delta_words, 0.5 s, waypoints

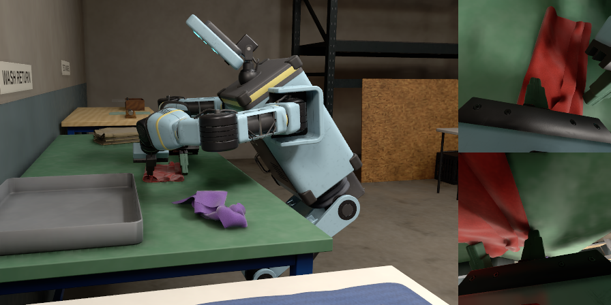R -150 322 1510, 13 80 -59, 97 0 22, 0. L -265 320 1487, -14 79 59, 98 1 22, 0. Base. Camera 339, 0 17 99, 100 -1 0

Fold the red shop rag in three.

R left 24 up 32 away 23 tipaway 0 open 1 L right 6 up 18 near 12 tipnear 3 tipright 1 B499500500
